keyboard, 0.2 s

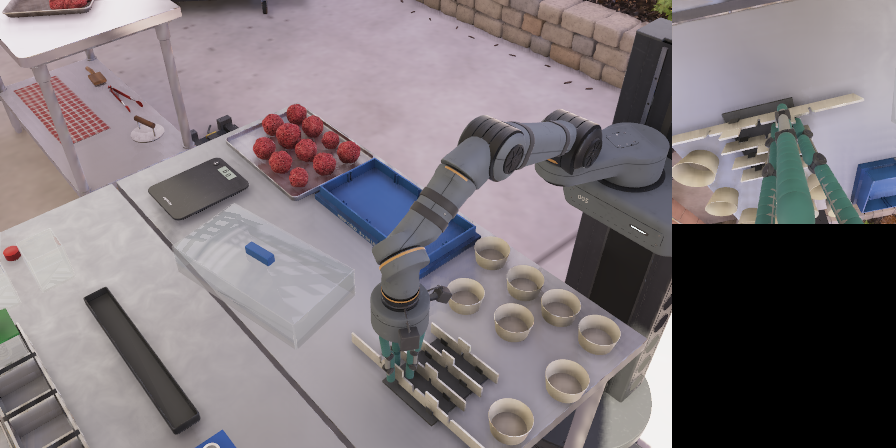R 70 1050 776, 1 100 1, -94 0 34, 26. Base. Camera 1092, -3 66 75, 100 5 0

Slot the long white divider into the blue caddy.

> f1
